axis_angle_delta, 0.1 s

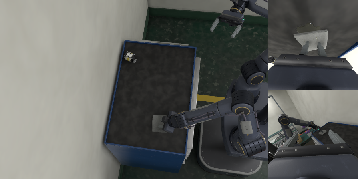R 271 -302 329, 44 89 -7, 84 -44 -32, 110. L 528 132 18, 49 -9 -86, 17 99 0, 30. Camera 471 589 1667, 14 -36 -92, -98 -16 -8

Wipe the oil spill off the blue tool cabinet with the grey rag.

right position: 0.1 0.0 0.0; rotation: -0.99 -0.12 0.09 0.1
left position: -1.4 1.4 -0.6; rotation: 0.62 0.70 0.35 0.5; gripper: 3.0
